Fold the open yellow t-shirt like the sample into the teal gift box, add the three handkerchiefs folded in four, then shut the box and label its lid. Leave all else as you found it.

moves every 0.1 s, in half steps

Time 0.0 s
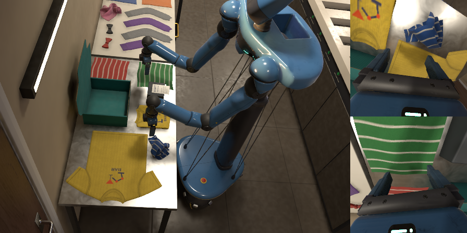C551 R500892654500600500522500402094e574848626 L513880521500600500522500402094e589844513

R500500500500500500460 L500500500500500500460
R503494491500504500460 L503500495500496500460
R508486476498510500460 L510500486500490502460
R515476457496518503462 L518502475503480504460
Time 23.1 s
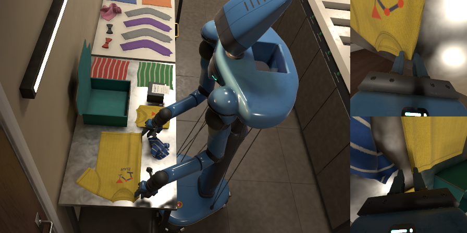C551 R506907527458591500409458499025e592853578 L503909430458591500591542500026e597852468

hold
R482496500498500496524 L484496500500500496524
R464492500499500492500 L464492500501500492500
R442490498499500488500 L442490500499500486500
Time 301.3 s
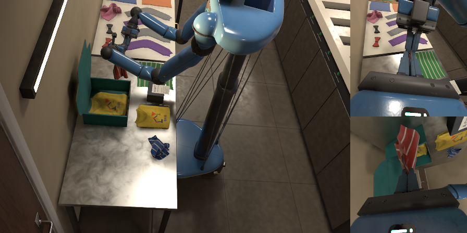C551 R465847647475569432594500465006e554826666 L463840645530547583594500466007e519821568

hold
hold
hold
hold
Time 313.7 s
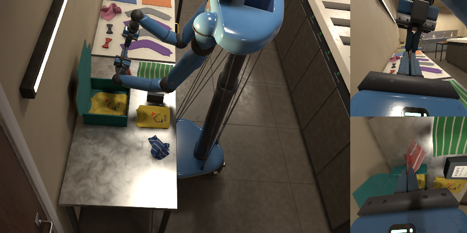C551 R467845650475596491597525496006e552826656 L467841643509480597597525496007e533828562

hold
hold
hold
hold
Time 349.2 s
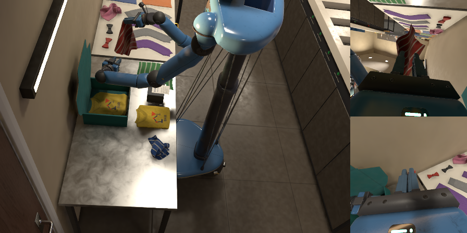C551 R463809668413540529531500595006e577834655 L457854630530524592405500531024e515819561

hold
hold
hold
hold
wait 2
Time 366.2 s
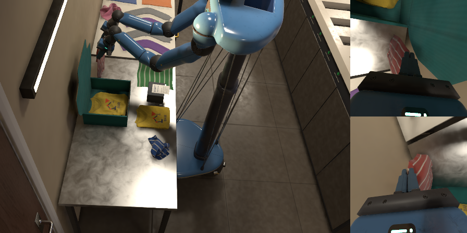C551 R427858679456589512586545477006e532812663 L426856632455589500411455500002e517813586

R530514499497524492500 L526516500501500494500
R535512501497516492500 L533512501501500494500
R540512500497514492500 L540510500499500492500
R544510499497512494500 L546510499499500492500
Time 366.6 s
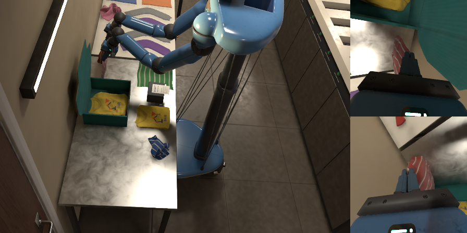C551 R435861678463592515585540465006e535815662 L434859632460592500408460500002e520816584

R544512499499508494500 L544512499501500494500
R540514500499504494500 L542514499501500494500
R538518500497500494500 L538516500499500494500
R536520500497498496500 L536520498
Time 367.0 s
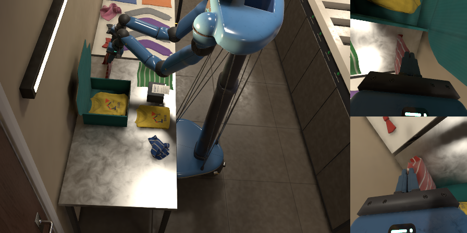C551 R444864678467593514585536463006e541820661 L443863632464593500407464500002e525820582

R535522501499496496500 L535522501500500498500
R535522501 L535522501499500496500
R534522499500496498500 L532522499
R532524499500494500500 L532524499
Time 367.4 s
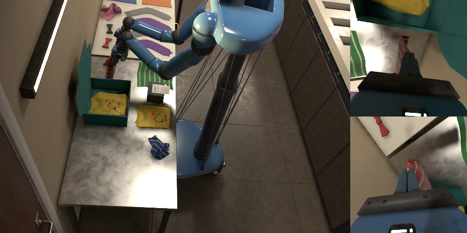C551 R451869679468594513587535465006e548824661 L450868632465594500406465500002e530823581

R530526499500492502500 L530526499500500502500
R530528499500494502500 L530526499
R528528500500494502500 L528528500
R528528500500494500500 L528528500500500502500
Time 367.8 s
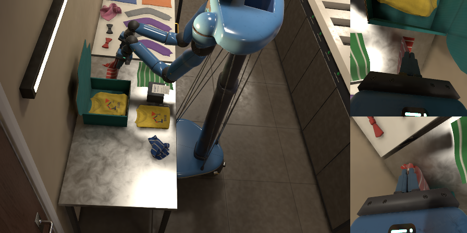C551 R458876678466593512588536470006e556827661 L457874632464593500407464500002e535826578

R528530500500492502500 L528530500
R528530500500492502500 L526530500500500502500
R526530500500494502500 L526530500
R524530500500494502500 L526530500500500502500
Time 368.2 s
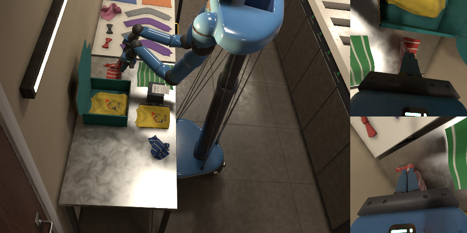C551 R463883678464593510589537475006e563830660 L463881632463593500407463500002e540828576

R524530498500492502500 L526532498
R522530499500492502500 L524532498500500502500
R522530501501494504500 L522530501501500504500
R522530501501494504500 L522532501
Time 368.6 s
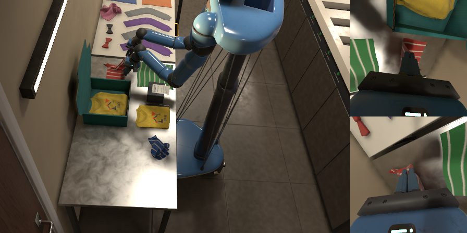C551 R468889678462592508590539480006e569832660 L468888632461592500408461500002e544830573

R522530501501492504500 L522532501501500504500
R522530499501492504500 L524532498501502504500
R522532499501492504500 L522532499501500504500
R520532499503492504500 L520532501501500504500
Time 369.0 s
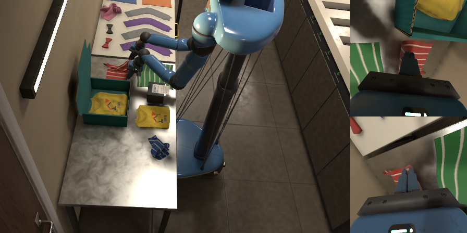C551 R473896678459591506590542486006e575833659 L473895632458591500409458500002e548831571

R518532499501492504500 L520534501501500504500
R518530501501492504500 L520534499501500504500
R518532501501494504500 L518536499501500504500
R516530500501494504500 L518534501501500504500
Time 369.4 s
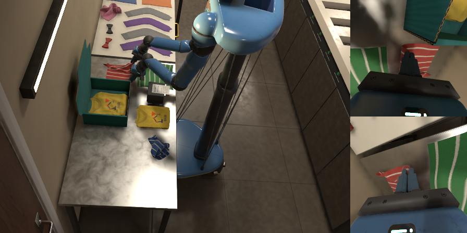C551 R477904678456590504589544491006e579834658 L477903632456590500410456500002e550831570

R514526498501494504500 L516528500
R510518500500496502500 L510518498500500502500
L506510499
R500500500500498500500
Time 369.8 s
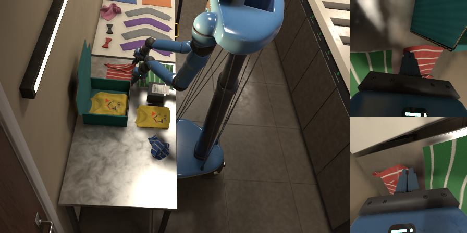C551 R479907678455589503589546493006e581834658 L479907632454589500411454500002e551832570

hold
R500500500
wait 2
L498498500
hold
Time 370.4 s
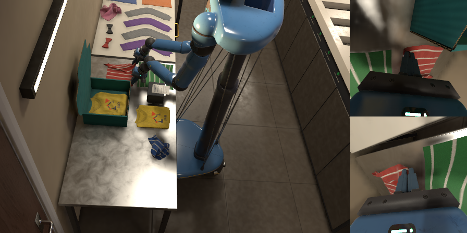C551 R479907678455589503589546494006e580834658 L479907632454589500411454500002e551832570

hold
hold
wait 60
R504500499500500498500 L504500499499500496500
R510500498499498496500 L510500500499500492500
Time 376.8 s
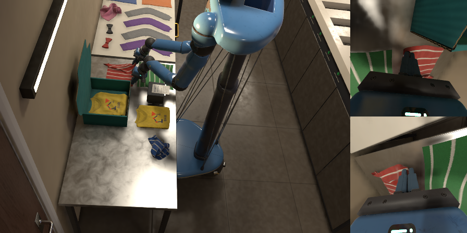C551 R479907678456590503589545494006e580834658 L479907632456590500410456500002e551832570

R516500500501496492500 L516500501500500486500
R520502501500494490500 L522502501499500482500
R520502501498494490500 L522502499499500480500
R520502499498494490500 L522502499501500480500
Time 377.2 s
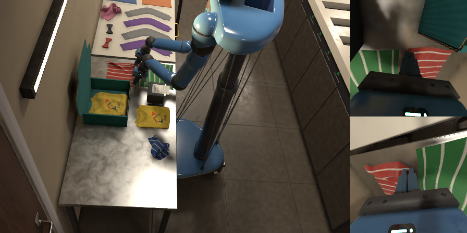C551 R483907678462592501592538497006e581834658 L484907632469595500405469500002e550831571

R516502500501494492500 L518500499501500484500
R512502500501496494500 L512500500500500490500
R508500499499498496500 L506500501499500494500
hold
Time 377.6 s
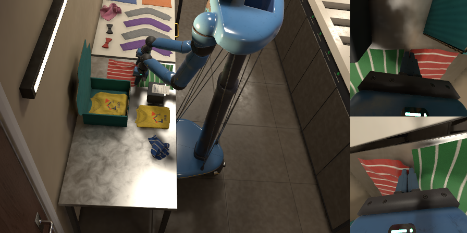C551 R486908678465594500594535500006e581834658 L486907632476597500403476500002e549831571

hold
hold
hold
hold
R502498500500500500518 L502498500500500498522
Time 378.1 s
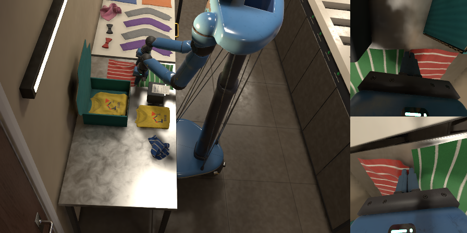C551 R486908678465594500594535500006e581834658 L486907632476597500403476500002e549831571

R504498501500500498500 L504498499
R506498501 L506498499499500496500
R508496501502500498500 L508498499501500494500
R510496498501500496500 L506496501501500494500
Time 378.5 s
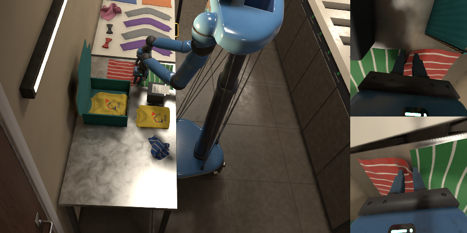C551 R487907678467594500594533500024e582834658 L487907632479598500402479500024e549831571

R510498498 L508496499499500494500
R508498499500500498500 L506496499499500496500
L504498499499500496500
R502498500 L504500499
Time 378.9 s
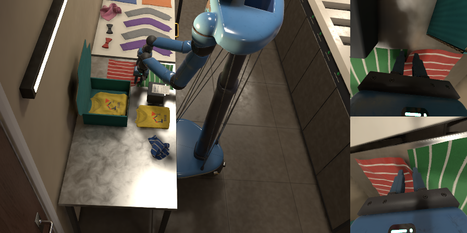C551 R489907678469595500595531500024e583834658 L489906632482598500402482500024e548831571

hold
hold
hold
R508482501 L504482499500500498500
R514462500 L508462501
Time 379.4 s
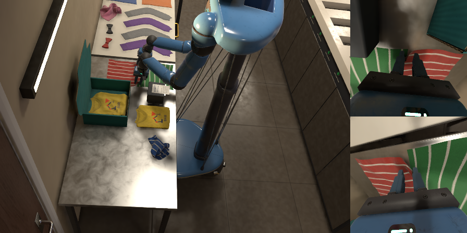C551 R489905678468595500595532500024e584834658 L489905632483599500401483500024e548831571

R516444500 L510444500501500496500
R510434500 L508436499501500494500
R492430499 L498436498499500492500
R471434498500500502500 L486444500499500492500
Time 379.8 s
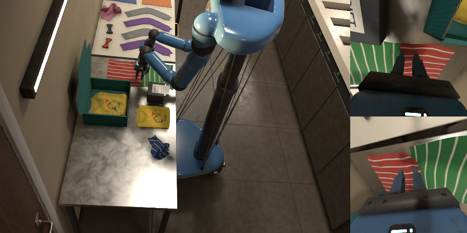C551 R491891678468595500595532500024e586834657 L490892632487599500401487500024e549831570

R449436500 L472450500499500492500
R437440500498500502500 L464454502499500492500
R431446499 L460462500501500492500
R429454499500500502500 L460472500501500492500
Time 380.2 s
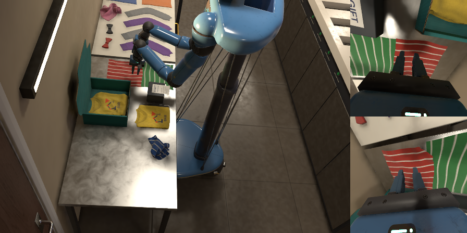C551 R478878678466594500594534500024e575833660 L483882632493600500400493500024e543829574

R431464501501500504500 L462480500
R431468501 L464486500499500496500
R429472499500500502500 L462490500499500496500
R425474500501500504500 L458492501499500496500
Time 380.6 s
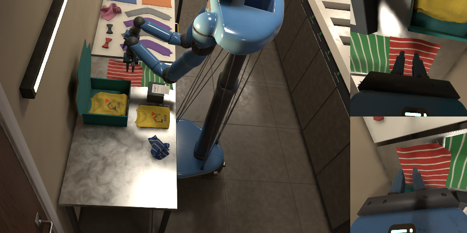C551 R462871678465594500594535500024e560829662 L474878632497600500400497500024e535826578

R421480500 L456494501499500496500
R421484500 L456494501
R435490500498500502500 L464496502500500498500
R454494501499500504500 L474498500
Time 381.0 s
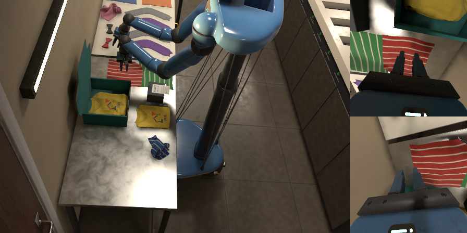C551 R446868678463593500593537500024e546822664 L465878632499600500400499500024e528821581

R476496502 L488498498
hold
L502498500
hold
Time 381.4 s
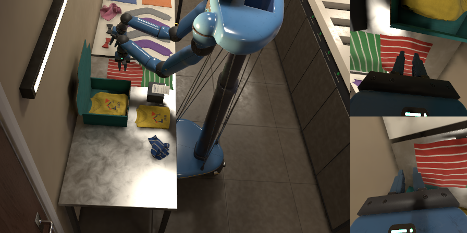C551 R443867678462593500593538500024e543821664 L463877632499600500400499500024e526820582

hold
R500510500e500510500 L500510500e500510500
R500524500e500524500 L500524500e500524500
R500540500e500536498 L500538500e500536500
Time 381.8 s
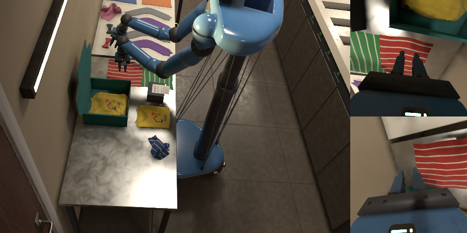C551 R443870678462593500593538500024e543823664 L463880632499600500400499500024e526823582

R500548500e500540500 L500548500e500540500
R500546500e500542500 L500548500e500540500
R500542500e500540500 L500544500e500540500
R502538500e500540500 L502538500e500540500
